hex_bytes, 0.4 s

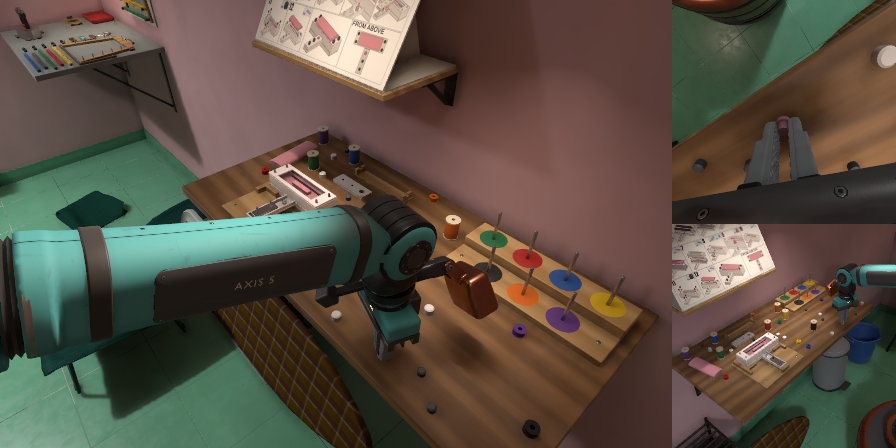R 58 566 391, 0 100 -1, -33 1 94, 11. Camera 588, -2 63 78, 100 3 0

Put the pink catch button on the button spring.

86FACA6A2800800800FF0
